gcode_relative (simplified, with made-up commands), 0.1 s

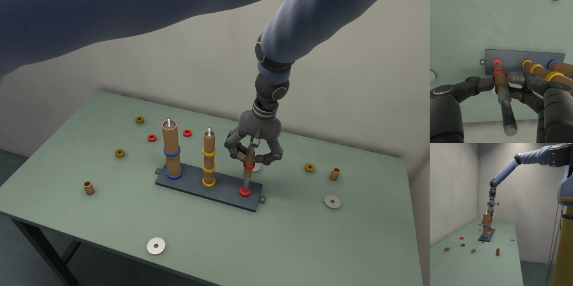R 43 -858 182, 9 4 -100, 87 49 10, 21, tips 0 -24 158, 15 19 160, -15 20 160. Base. Camera -330 -358 859, 51 -49 -71, -68 -74 2

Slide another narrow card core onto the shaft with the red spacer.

G91 G1 X0.0 Y-0.2 Z1.1 A0.0 B0.0 C0.0 S37.6
M100 (index) 0.0 1.6 0.0
M100 (middle) 0.0 1.6 0.0
